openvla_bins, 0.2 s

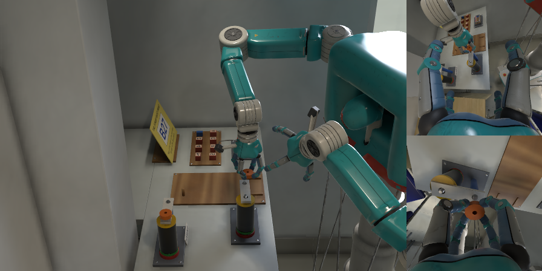R 136 114 1576, 4 84 54, 54 -47 70, 29, tips 0 -20 123, 22 0 123, 0 22 123, -21 0 123. L 222 45 1299, -18 16 97, 83 -50 24, 126, tips 0 73 123, 73 0 123, 0 -73 123, -73 0 123. Base. Camera 1091, -4 -86 -51

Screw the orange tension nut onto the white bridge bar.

133 147 103 127 115 121 30 128 128 128 128 128 128 128 128 128 128 128 128 128 128 128 128 128 128 255 128 128 128 128 128 128 128 128 128 128 128 128 128 128 128
